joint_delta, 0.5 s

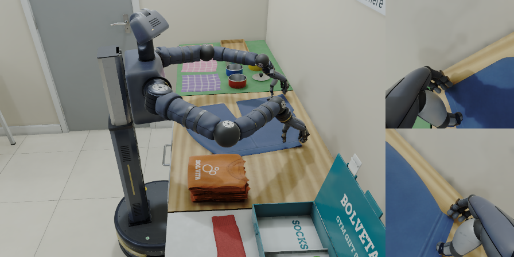R joints 79 53 -84 90 59 -59 45, 641 -286 167, -2 0 -100, 100 1 -2, 59, tips 15 10 125, 21 84 125, 4 84 126, -12 83 122, -26 83 111. L joints 83 20 -87 55 -119 58 -138, 753 143 169, -1 0 -100, -100 -1 1, 56, tips 15 -12 124, 21 -83 125, 4 -84 125, -12 -83 121, -27 -85 109. Torso joints 613. Base. Camera 20 -1412 1052, 13 82 -55, 98 -18 -5

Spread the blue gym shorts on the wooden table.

R496497499498495501501490t500505499i500496500m500497500r500500500l499502498 L497497499495498495500499t500501500i500501500m500501500r500500500l500500500 B500500500
